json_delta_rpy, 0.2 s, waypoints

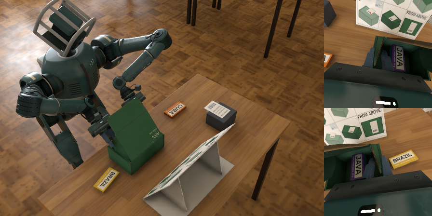R 446 -115 139, 82 -1 -57, -1 -100 -1, 22. L 446 90 140, 82 -1 -57, 0 -100 1, 22. Base. Camera 1270 -723 1331, -48 54 -70, 75 66 0

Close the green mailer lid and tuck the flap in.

{"right": {"position": {"x": -21.6, "y": -5.8, "z": 20.0}, "rotation": {"roll": -0.2, "pitch": -0.2, "yaw": 0.0}}, "left": {"position": {"x": -20.8, "y": 8.3, "z": 20.0}, "rotation": {"roll": 0.1, "pitch": 0.0, "yaw": 0.1}, "grip": 0.17}, "base": {"forward": -0.1, "left": 0.2, "turn_left": 0.0}}
